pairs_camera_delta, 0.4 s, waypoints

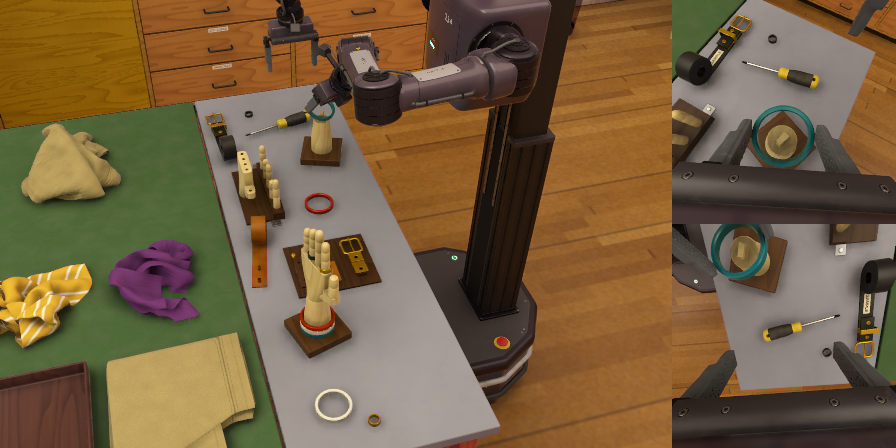R -116 -425 2070, 0 74 67, -96 18 -21, 110. L -38 -315 2032, -41 27 87, 76 -43 49, 71. Camera 1295, 1 -74 -67

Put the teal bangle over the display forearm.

R: position x=+0 y=+0 z=+0 rotation rx=+0.0 ry=+0.0 rz=+0.0 | L: position x=+0 y=+45 z=+39 rotation rx=+0.0 ry=-0.1 rz=-0.1 grip=-5
